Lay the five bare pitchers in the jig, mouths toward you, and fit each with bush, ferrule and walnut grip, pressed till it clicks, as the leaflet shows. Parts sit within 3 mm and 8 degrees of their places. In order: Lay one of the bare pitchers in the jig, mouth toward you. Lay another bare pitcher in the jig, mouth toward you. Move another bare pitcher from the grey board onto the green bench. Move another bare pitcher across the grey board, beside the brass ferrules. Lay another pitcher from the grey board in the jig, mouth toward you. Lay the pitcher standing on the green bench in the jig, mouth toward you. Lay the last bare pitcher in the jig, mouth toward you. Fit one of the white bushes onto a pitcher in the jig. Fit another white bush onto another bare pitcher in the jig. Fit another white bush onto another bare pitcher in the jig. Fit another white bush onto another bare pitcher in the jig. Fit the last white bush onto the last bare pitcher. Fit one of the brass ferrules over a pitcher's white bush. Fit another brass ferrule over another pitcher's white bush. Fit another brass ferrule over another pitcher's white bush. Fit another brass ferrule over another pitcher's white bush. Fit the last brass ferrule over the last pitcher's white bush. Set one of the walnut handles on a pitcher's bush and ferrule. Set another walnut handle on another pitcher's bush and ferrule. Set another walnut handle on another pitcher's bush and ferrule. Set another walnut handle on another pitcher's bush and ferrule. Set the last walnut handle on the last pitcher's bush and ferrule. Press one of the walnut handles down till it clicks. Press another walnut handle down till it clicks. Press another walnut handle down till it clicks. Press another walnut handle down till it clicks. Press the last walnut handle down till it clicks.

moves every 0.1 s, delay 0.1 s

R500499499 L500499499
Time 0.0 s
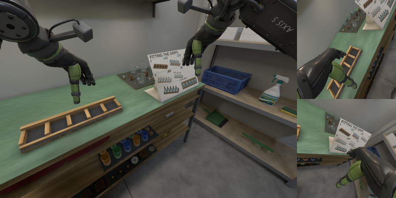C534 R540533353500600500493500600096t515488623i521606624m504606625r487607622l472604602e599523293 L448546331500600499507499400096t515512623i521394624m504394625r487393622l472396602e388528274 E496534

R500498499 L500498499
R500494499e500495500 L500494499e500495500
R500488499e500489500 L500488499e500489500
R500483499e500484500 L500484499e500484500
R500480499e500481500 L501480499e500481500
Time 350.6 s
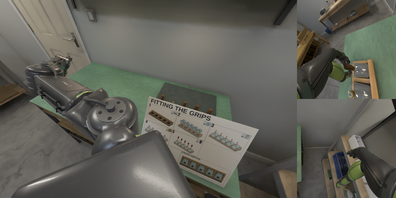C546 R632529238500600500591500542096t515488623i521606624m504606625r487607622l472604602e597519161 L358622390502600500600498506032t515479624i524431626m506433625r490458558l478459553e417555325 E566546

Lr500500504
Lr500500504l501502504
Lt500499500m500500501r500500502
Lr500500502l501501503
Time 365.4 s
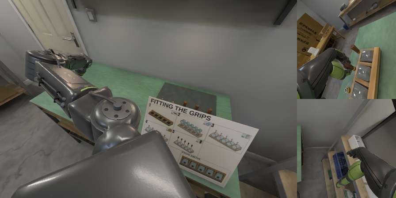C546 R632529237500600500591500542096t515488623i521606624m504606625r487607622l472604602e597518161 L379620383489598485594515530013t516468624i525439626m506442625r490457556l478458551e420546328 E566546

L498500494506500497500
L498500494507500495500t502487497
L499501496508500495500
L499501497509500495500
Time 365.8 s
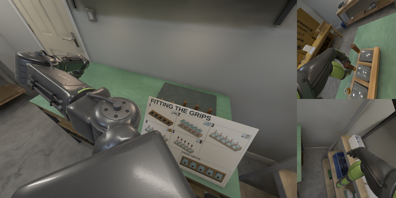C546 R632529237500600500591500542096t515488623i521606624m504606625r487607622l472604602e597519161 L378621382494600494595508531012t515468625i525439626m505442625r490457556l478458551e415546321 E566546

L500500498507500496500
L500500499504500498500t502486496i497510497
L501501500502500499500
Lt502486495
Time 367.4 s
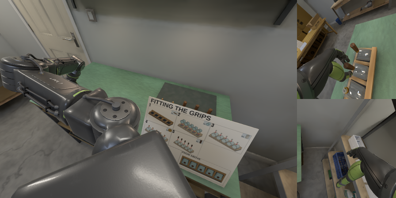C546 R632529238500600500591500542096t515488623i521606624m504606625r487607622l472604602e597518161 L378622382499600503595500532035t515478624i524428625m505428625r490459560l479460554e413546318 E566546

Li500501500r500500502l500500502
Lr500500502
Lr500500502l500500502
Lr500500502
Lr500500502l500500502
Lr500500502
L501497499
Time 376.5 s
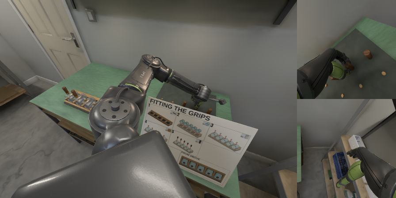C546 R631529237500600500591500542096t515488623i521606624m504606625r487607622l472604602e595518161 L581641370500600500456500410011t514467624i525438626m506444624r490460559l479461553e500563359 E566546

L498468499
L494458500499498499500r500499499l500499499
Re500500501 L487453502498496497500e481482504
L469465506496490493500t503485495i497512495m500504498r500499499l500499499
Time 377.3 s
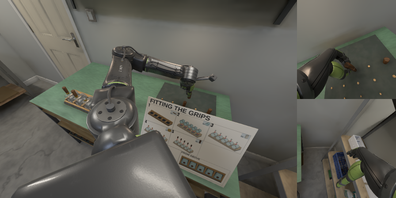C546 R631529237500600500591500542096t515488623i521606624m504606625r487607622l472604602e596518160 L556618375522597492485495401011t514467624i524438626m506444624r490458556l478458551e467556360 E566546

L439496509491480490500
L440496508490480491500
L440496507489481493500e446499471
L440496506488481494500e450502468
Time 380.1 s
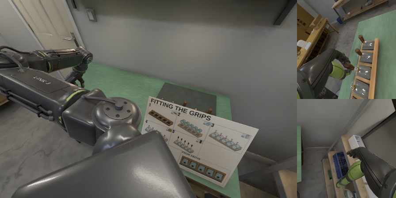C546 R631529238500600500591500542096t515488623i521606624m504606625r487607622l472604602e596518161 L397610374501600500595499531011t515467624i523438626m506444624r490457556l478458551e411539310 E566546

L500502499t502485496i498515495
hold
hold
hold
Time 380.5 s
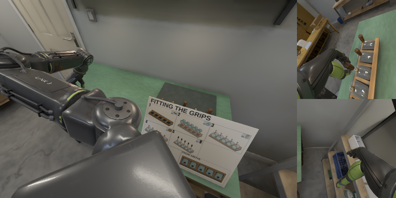C546 R631529238500600500591500542096t515488623i521606624m504606625r487607622l472604602e596518161 L396611374500600500595500532011t514467625i524439626m506444624r490457556l478458551e411539310 E566546

hold
hold
L500499499
hold
L501499499
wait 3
L502501500498500503500
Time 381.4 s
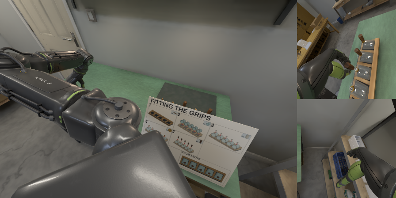C546 R631529238500600500591500542096t515488623i521606624m504606625r487607622l472604602e596518161 L396611374500600500595500532011t514467625i524439626m506444624r490457556l478458551e411539310 E566546

L504504501495500506500
L505506502492500509500e509504522
L505507503491500510500
L505507502493501508500
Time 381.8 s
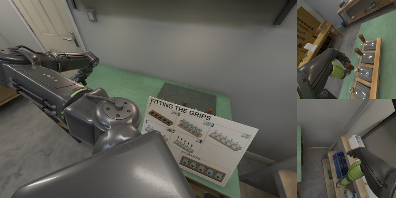C546 R631529238500600500591500542096t515488623i521606624m504606625r487607622l472604602e596518161 L397614375488599489594514531011t514467625i524439626m506444624r490457556l478458551e415540319 E566546

L503506501495500506500
L501507500497500504500
L501508499
L501505499
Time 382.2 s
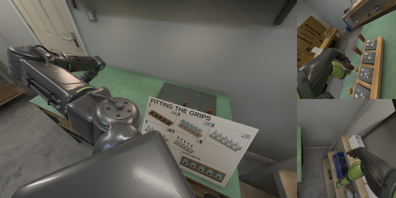C546 R632529237500600500591500542096t515488623i521606624m504606625r487607622l472604602e596518161 L398618375482597484593522529011t514467625i524439626m506444624r490457556l478458551e417542323 E566546

hold
Lt504484495m500501500
hold
hold
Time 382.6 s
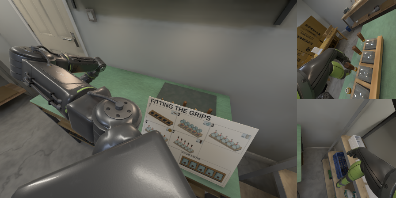C546 R632529237500600500591500542096t515488623i521606624m504606625r487607622l472604602e596518161 L398618375482597484593522529011t515467625i524439626m506444625r490457556l478458551e417542324 E566546

L500500499
L500502500
L500503501
L499502499
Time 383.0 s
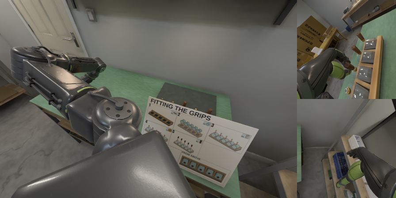C546 R631529238500600500591500542096t515488623i521606624m504606625r487607622l472604602e596518161 L398619375482597484593522529011t515467625i524439626m506444625r490457556l478458551e418542324 E566546

L499501497502500499500
L498501495504500498500
L498501494506500496500
L498501495507500495500
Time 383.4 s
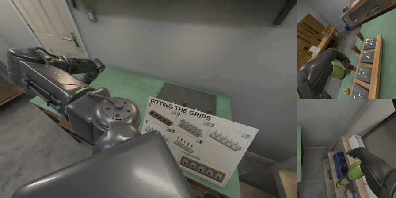C546 R631529237500600500591500542096t515488623i521606624m504606625r487607622l472604602e596518161 L397621374486598489594517530011t515467625i524439626m506444625r490457556l478458551e415542320 E566546

L498500496508500495500
L498500496508500495500
L499501498507500496500
L501501500504500498500
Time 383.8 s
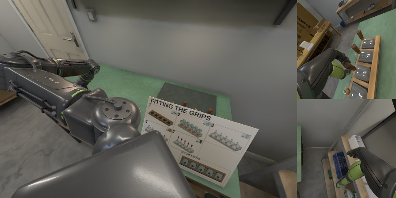C546 R631529238500600500591500542096t515488623i521606624m504606625r487607622l472604602e596518161 L396621374493600501595507531011t515467625i524439626m506444625r490457556l478458551e412542314 E566546

L501500500501500499500
L501500500
L501501500
hold
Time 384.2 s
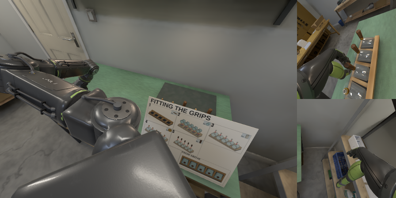C546 R631529238500600500591500542096t515488623i521606624m504606625r487607622l472604602e596518161 L396622374494600502595506532011t515467624i524438626m506444625r490457556l478458551e412543313 E566546

L501499499
hold
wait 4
Lt504486495i497513495
L501499500t502494498i499506498
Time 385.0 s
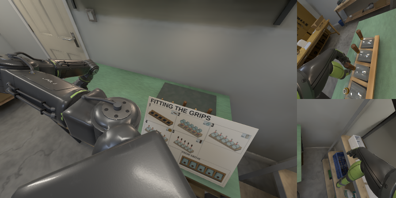C546 R631529238500600500591500542096t515488623i521606624m504606625r487607622l472604602e596518161 L396622374494600502595505532011t515467624i524438626m506444625r490457556l478458551e412543313 E566546

Lt500501500i500499500m500499500
Lt500503500i500498500m500497500
Lt500504500i500496500m500495500
Lt500512500i500489499m500484500r500501502l500501501
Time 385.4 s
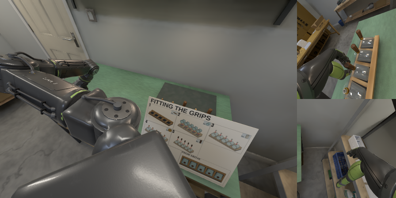C546 R631529238500600500591500542096t515488623i521606624m504606625r487607622l472604602e596518161 L397622374494600501595505532016t515469624i524436626m506442625r490457556l478458551e412543313 E566546

Lt500509500i499491499m500486500r500502506l501502505
Li499495499m500491500r500501504l500501504
Lr500503504l501502504
Li500501500r500502504l501501504
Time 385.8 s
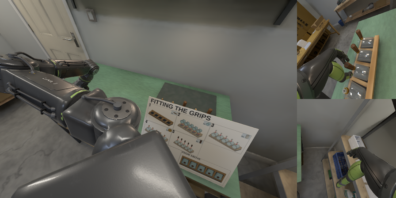C546 R631529238500600500591500542096t515488623i521606624m504606625r487607622l472604602e596518161 L397622374494600501595505532036t515479624i524427625m506428625r490458560l478460555e412543313 E566546

Ll501501504
hold
Lt501499500r500500502
Ll500500501
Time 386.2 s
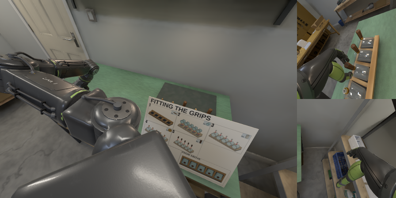C546 R631529238500600500591500542096t515488623i521606624m504606625r487607622l472604602e596518161 L397622374494600501595505532036t515478624i524428625m506428625r490461565l479461559e412543313 E566546

Lr500499501
Lr500499501
L500492499
L500482499
L502474499
L504469499500501499500
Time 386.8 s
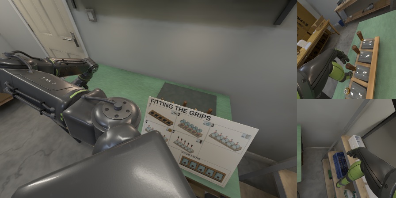C546 R631529238500600500591500542096t515488623i521606624m504606625r487607622l472604602e596518161 L397617374494600502595506531035t515478624i524428625m506428625r490460566l479461560e412540312 E566546

L516476502500506494500
L533490505500513489500
L545498507500517485500
L551501508500519482500
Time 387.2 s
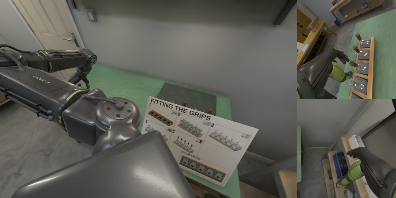C546 R631529238500600500591500542096t515488623i521606624m504606625r487607622l472604602e596518161 L407609376505600502598494519035t515478624i524428625m506428625r490460566l479461560e411538309 E566546

L555502509501521482500e496514497
L557502508502522483500
L558501507503522484500
L558502506504521485500
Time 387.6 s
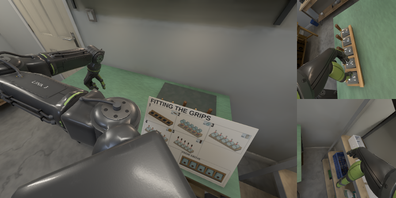C546 R631529238500600500591500542096t515488623i521606624m504606625r487607622l472604602e596518161 L432611379531595497594469487035t515478624i524428625m506428625r490460566l479461560e410543309 E566546

L559502506506521486500
L559502506507521487500e501519508
L560502504508521488500e504519512
L560502503508520490500e504515513
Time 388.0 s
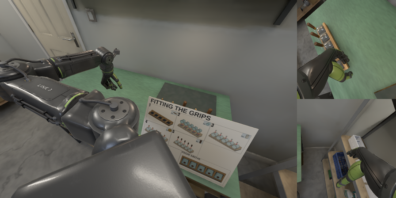C546 R631529238500600500591500542096t515488623i521606624m504606625r487607622l472604602e596518161 L459612382548587492576454455035t515478624i524428625m506428625r490460566l479461560e411551313 E566546

L560502501509520492500e507513517
L560501500510520492500e509510519
Re501501501 L560502498511519494500e512509522
L560501498512519496500e515507525
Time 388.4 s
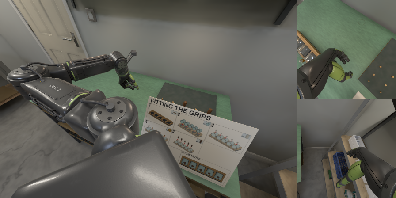C546 R631529238500600500591500542096t515488623i521606624m504606625r487607622l472604602e596518161 L486613383555582487552454428035t515478624i524428625m506428625r490460566l479461560e415555322 E566546

L561501497512519497500e521504530
L561502495512519498500e523503531
L561502494512519499500e530502534
L561502493512518501500e535500536
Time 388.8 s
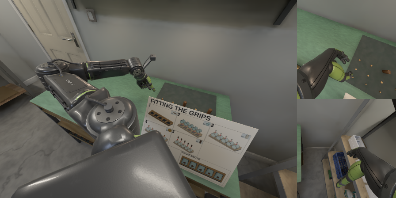C546 R631529238500600500591500542096t515488623i521606624m504606625r487607622l472604602e596518161 L513615382554583485526467409035t515478624i524428625m506428625r490460566l479461560e426557336 E566546

L561501491513518503500e540498536
L561501489512519504500e545499534
L560501488512519505500
L560501487512519506500
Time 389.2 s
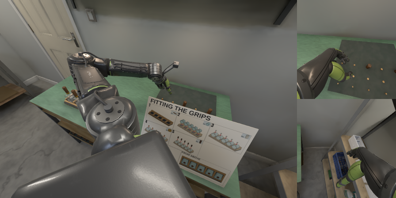C546 R631529238500600499591500542096t515488623i521606624m504606625r487607622l472604602e596518161 L540616378546588486499485401035t515478624i524428625m506428625r490460566l479461560e446556352 E566546

L560501485511519508500
L560500485511519509500
L560501483511519510500
L560501482510520511500
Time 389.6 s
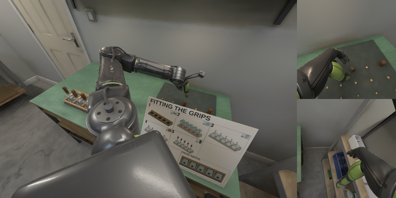C546 R631529238500600499591500542096t515488623i521606624m504606625r487607622l472604602e596518161 L566618372530595490471499404035t515478624i524428625m506428625r490460566l479461560e473555361 E566546

Re500500500 L558501481508520512500e567494501
L555501481507519513500e567492495
L549505482507516511500e561495490
L541514485506514509500e552503488
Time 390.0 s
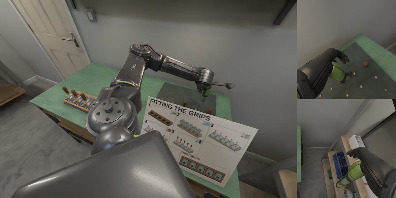C546 R631529238500600499591500542096t515488623i521606624m504606625r487607622l472604602e595518161 L590620365509599495444501417035t515478624i524428625m506428625r490460566l479461560e501553359 E566546

L527523490504510506500e536508489
L514529494502505503500
L504527498
L500517499
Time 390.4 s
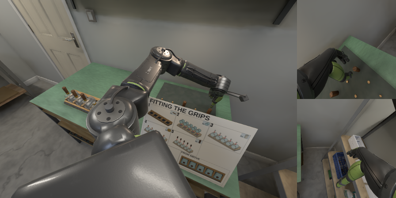C546 R631529237500600500591500542096t515488623i521606624m504606625r487607622l472604602e595518161 L600631362499600500434499425035t515478624i524428625m506428625r490460566l479461560e512557356 E566546

L498508500
L498504499
hold
hold
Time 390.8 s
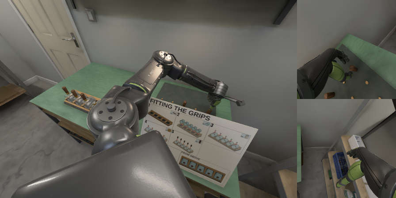C546 R631529237500600500591500542096t515488623i521606624m504606625r487607622l472604602e595518161 L600635362500600500434500425035t515478624i524428625m506428625r490460566l479461560e513558356 E566546

L500499500
hold
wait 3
L499498499
L498498499
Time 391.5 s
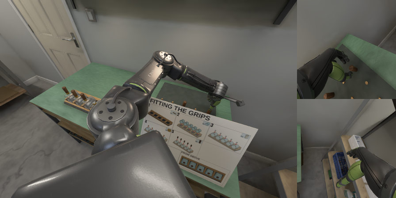C546 R631529237500600500591500542096t515488623i521606624m504606625r487607622l472604602e595518161 L601635362500600500434500425035t515478624i524428625m506428625r490460566l479461560e513558356 E566546

hold
hold
L499506499
L499514499
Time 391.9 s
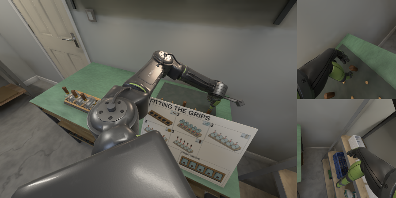C546 R631529237500600500591500542096t515488623i521606624m504606625r487607622l472604602e595518161 L600636362500600500434500425035t515478624i524428625m506428625r490460566l479461560e513559356 E566546

L499517499
L499514500
L499512499
L499509499
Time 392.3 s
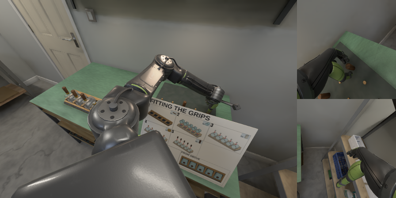C546 R631529237500600500591500542096t515488623i521606624m504606625r487607622l472604602e595518161 L600643362500600500434500425035t515478624i524428625m506428625r490460566l479461560e514563355 E566546

hold
hold
L500499499
Lt500495500i500504500m500504500
hold
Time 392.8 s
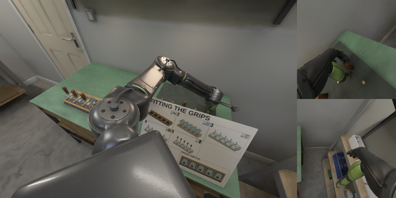C546 R631529237500600500591500542096t515488623i521606624m504606625r487607622l472604602e595518161 L600645362500600500434500425035t515478624i524428625m506428625r490460566l479461560e514564354 E566546

L499498500i500504500m500504500
Lt500496500i500504500m500504500
Lt500496500i500504500m500504500
Lt500496500i500504500m500504500
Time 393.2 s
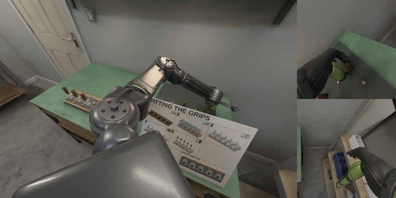C546 R631529237500600500591500542096t515488623i521606624m504606625r487607622l472604602e595518161 L600645362500600500434500425024t515472624i524434625m506434625r490460566l479461560e514564354 E566546

Lt499496500i500504500m501504500
Lt499496500i500504500m501504500
Lt500501500i500499500m500504500
Li500499500m500505500
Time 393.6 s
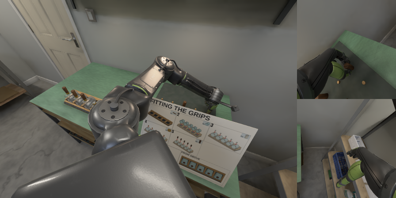C546 R631529237500600500591500542096t515488623i521606624m504606625r487607622l472604602e595518161 L600645362500600500434500425016t515469625i524437626m507438625r490460566l479461560e514563355 E566546

Lt501495498i499503499m500501499
Lt501486496i499507498m500502498r500500498l500499498
Li499506499r500500497l501500497
Lt501487497i499506499m499504499l501500497
